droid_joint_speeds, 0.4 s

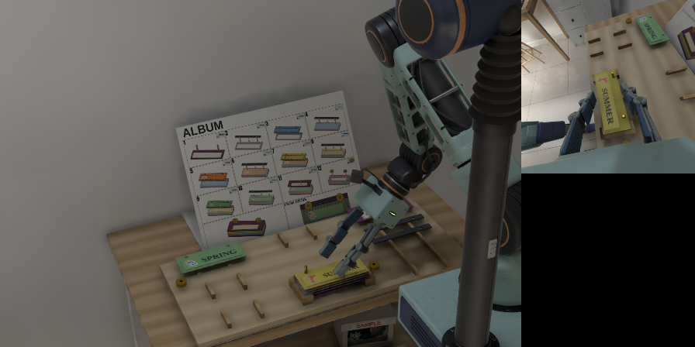R joints -17 47 -27 126 83 63 11, 395 146 87, -1 69 -73, 100 1 0, 58. Torso joints 411. Base. Camera -927 765 1214, 80 -28 -53, -36 -93 -5

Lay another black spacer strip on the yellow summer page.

[0.23, 0.03, -0.22, -0.27, -0.36, 0.27, 0.11, 0.83, 0.001, 0.000, 0.000, 0.000]
